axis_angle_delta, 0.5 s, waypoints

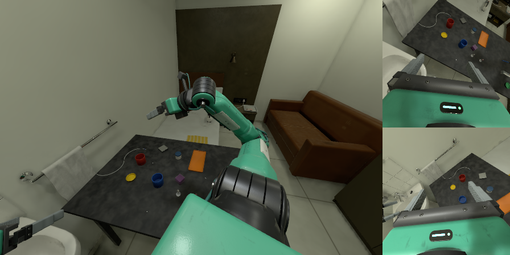R 434 -424 546, 85 4 -53, -10 -97 -23, 110. L 530 -8 392, 36 -66 -66, -81 -58 13, 110. Base. Camera 98 -80 775, 42 -73 -53, -87 -50 0

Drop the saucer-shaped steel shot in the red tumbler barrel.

right position: 2.0 10.4 -2.8; rotation: 0.10 -0.16 0.98 30.7
left position: 0.0 0.0 0.0; rotation: -0.85 -0.52 0.03 0.1
base: 0.0 0.0 0.0
